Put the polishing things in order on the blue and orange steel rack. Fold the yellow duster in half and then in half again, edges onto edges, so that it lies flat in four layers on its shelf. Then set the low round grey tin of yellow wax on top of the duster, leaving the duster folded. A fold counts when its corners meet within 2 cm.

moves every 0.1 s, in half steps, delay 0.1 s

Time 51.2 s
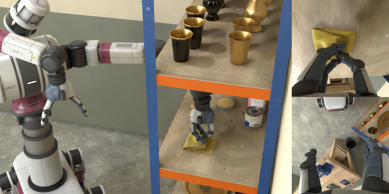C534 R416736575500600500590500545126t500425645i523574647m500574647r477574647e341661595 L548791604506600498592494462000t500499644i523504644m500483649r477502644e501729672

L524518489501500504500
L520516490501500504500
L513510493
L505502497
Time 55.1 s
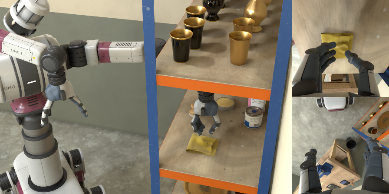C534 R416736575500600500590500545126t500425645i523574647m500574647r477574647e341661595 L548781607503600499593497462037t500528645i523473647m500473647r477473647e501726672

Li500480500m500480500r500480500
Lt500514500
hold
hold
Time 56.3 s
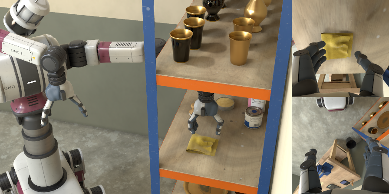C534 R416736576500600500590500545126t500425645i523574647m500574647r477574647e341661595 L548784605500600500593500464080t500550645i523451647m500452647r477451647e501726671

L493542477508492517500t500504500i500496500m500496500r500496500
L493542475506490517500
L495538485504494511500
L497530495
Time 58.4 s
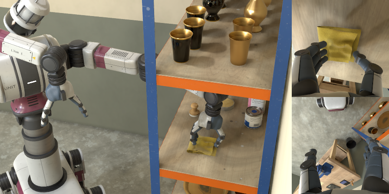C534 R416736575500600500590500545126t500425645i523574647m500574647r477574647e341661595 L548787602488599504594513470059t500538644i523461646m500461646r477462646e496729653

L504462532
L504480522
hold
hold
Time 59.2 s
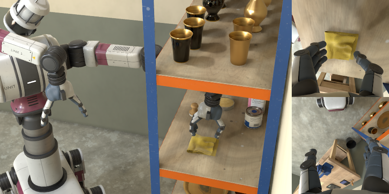C534 R416736575500600500590500545126t500425645i523574647m500574647r477574647e341661595 L547787603489599504595512470080t500549645i523451647m500451647r477451647e497728657

L491538477
L496530489
L497526496
L500522500
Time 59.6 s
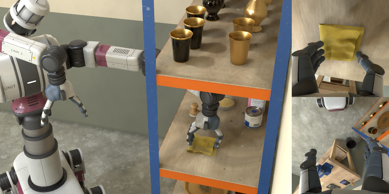C534 R416736575500600500590500545126t500425645i523574647m500574647r477574647e341661595 L546794600490599503595510469085t500552645i523449647m500449647r477449646e497731656

hold
L500504500
hold
Lt500502500
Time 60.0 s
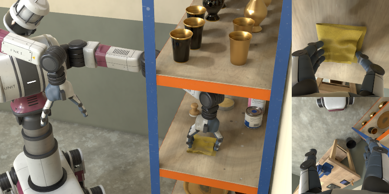C534 R416736575500600500590500545126t500425645i523574647m500574647r477574647e341661595 L546795600491600503595510469085t500552645i523449647m500449647r477449646e497731656

Li500508500m500507500r500508500
Lm500508500
Li500508500m500508500r500508500
Li500508500m500508500r500508500
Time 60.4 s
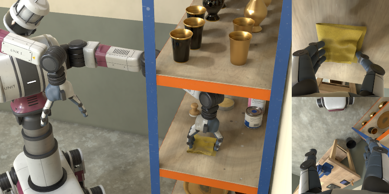C534 R416736575500600500590500545126t500425645i523574647m500574647r477574647e341661595 L546795600491600503595510469080t500552645i523455647m500455647r477455646e497731656

Li500508500m500508500r500507500
Lm500507500r500507500
Lm500506500r500506500
L500504502r500505500
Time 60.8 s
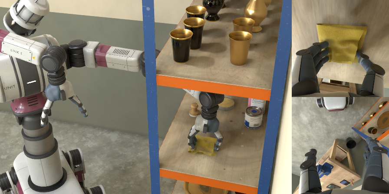C534 R416736575500600500590500545126t500425645i523574647m500574647r477574647e341661595 L546795600491600503595510469072t500553645i523463647m500463647r477463646e497731656

Lr500504500
hold
hold
hold
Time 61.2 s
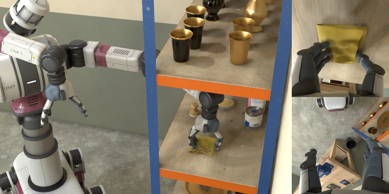C534 R416736575500600500590500545126t500425645i523574647m500574647r477574647e341661595 L546795600491600502595510469070t500553645i523463647m500465647r477466647e497731656

hold
L500506502502500498500
L500508502499500494500
L498508502498500492500
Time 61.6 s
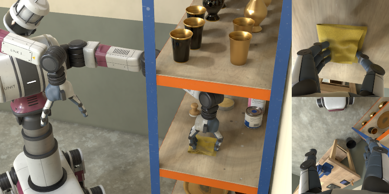C534 R416736575500600500590500545126t500425645i523574647m500574647r477574647e341661595 L546796600494600502595507469069t500553645i523463647m500465647r477467647e498731659

L498506502499500494500
L500494500
L500480502
L502458508
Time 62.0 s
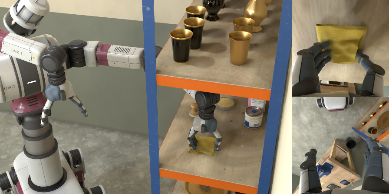C534 R416736575500600500590500545126t500425645i523574647m500574647r477574647e341661595 L546794600496600502595504469070t500554645i523464647m500466647r477467646e499729662

L503440516500500502500
L502440530501500504500e504482530
L500452541
L500474531
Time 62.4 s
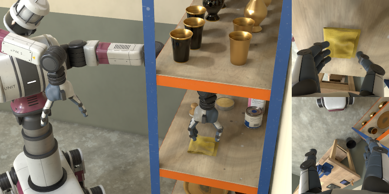C534 R416736575500600500590500545126t500425645i523574647m500574647r477574647e341661595 L546782606495600502595505469070t500554645i523464647m500466647r477467646e500725668

hold
hold
L500500498
L500500500
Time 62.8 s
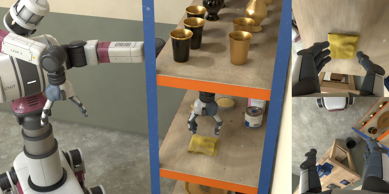C534 R416736575500600500590500545126t500425645i523574647m500574647r477574647e341661595 L546781607495600502595506469070t500554645i523464647m500466647r477467646e500725669

hold
L500502502t500494500i500491500m500489500r500487500
L510504518500498500500t500502500i500482500m500481500r500479500
L523508540500494500500t500510500i500478500m500476500r500472500
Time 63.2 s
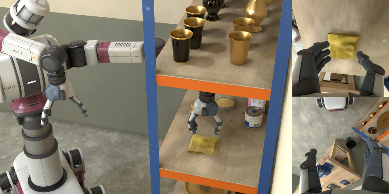C534 R416736575500600500590500545126t500425645i523574647m500574647r477574647e341661595 L547782609495600502595506470076t500552645i523457647m500458647r477458647e501725670

L535514562500490498500t500515501i500478500m500477500r500480500
L542518575500486498500t500513500r500485499
L543516579500486498500
L543514579500486498500t500504499m500497499
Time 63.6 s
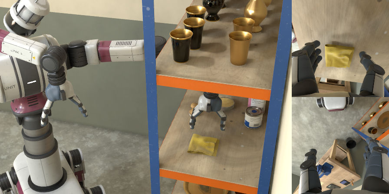C534 R416736575500600500590500545126t500425645i523574647m500574647r477574647e341661595 L554784621495600501597505477110t500565645i523437647m500436647r477438647e502726680

L540510576500488498500r500498500
L537508570500490498500
L531504563502490498500t500501500
L529502559502490498500
